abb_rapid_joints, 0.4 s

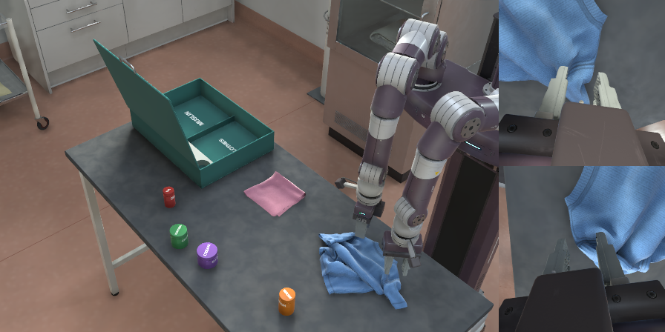R joints -22 56 26 93 0 6 -94, 388 -59 58, -1 0 -100, 91 42 -1, 36. L joints -14 75 -10 108 -3 6 -118, 429 98 59, 0 0 -100, -70 71 0, 36. Torso joints 868. Base. Camera 1367 623 1317, -47 -58 -66, -77 63 0
T_ROB_R: MoveAbsJ [-21.7,55.9,25.9,92.9,0.4,5.7,-93.6], vmax, fine, tool0;
T_ROB_R: g_MoveTo 36.3;
T_ROB_L: MoveAbsJ [-14.0,74.9,-9.7,108.3,-2.8,6.2,-118.4], vmax, fine, tool0;
T_ROB_L: g_MoveTo 36.0;
Set_torso [868.4];
Set_base [0.0,0.0,0.0];

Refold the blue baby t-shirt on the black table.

T_ROB_R: MoveAbsJ [-21.9,62.5,25.5,86.9,0.4,5.4,-93.4], vmax, fine, tool0;
T_ROB_L: MoveAbsJ [-13.8,80.7,-9.2,102.3,-2.7,5.9,-118.7], vmax, fine, tool0;
T_ROB_L: g_MoveTo 35.8;
Set_base [-0.1,0.0,0.0];
